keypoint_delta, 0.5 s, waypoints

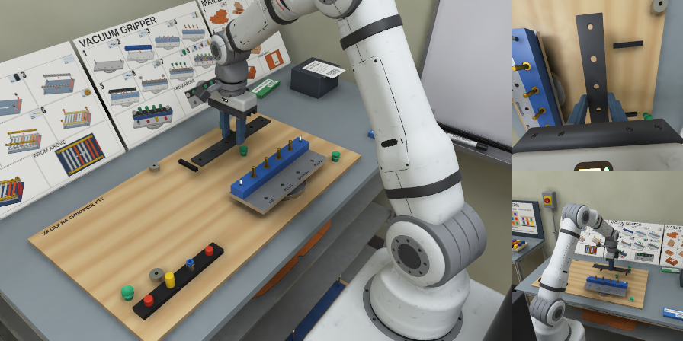R -52 590 925, 0 100 1, -77 0 63, 35. Base. Camera 680, 0 60 80, 100 -1 0

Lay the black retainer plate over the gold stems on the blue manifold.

R583471435473500522528501478 B500500500
